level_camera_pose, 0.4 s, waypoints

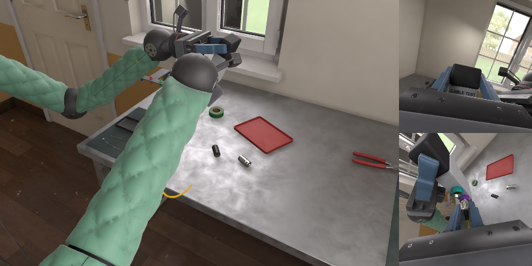R 9 369 703, 9 51 86, 67 61 -43, 20. L 69 288 747, 86 -18 -47, -49 -7 -87, 60. Camera 1578, 0 60 80, 100 0 0
R502592426509551586567561457020 L517572437586482453451493413060

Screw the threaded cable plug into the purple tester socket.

R503593426492516598510598485000 L517572437586483453451493413050
